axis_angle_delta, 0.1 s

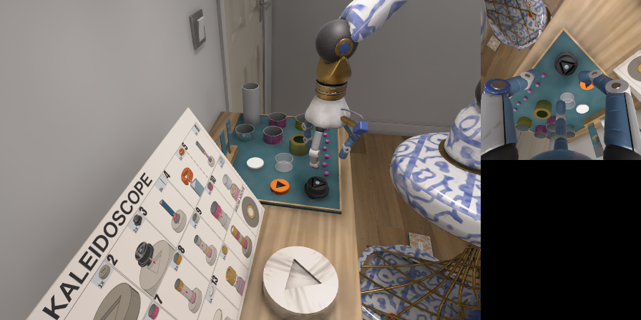R 353 247 937, 0 -1 -100, 83 56 -1, 67, tips 0 -46 147, 34 20 146, -34 20 146. Base. Camera 158 806 1364, 49 -63 -61, -81 -58 -5

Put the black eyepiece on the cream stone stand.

position: 0.0 0.7 -2.6; rotation: 0.08 -0.06 -1.00 5.0; gripper: 6.6; thumb: 0.0 0.5 0.0; index: 0.1 0.0 0.1; middle: -0.1 0.0 0.0
base: 0.0 0.0 0.0
